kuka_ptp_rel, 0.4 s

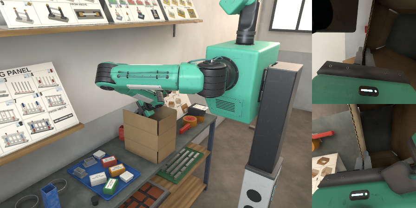R joints 57 20 -70 100 61 -102 70, 530 -25 1051, -1 0 -100, -3 100 0, 3. L joints 89 27 -125 115 20 -74 27, 597 107 1042, 76 3 -65, -65 -1 -76, 10. Torso joints 834. Base. Camera -259 976 1619, 58 -72 -39, -78 -63 1

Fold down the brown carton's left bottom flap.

R: PTP_REL {A1 0.00, A2 -0.04, A3 -0.01, A4 -0.12, A5 -0.01, A6 0.04, A7 -0.07}
R: GRIP(0.0)
L: PTP_REL {A1 3.08, A2 0.74, A3 3.21, A4 -5.26, A5 32.24, A6 12.69, A7 -17.44}
L: GRIP(34.9)
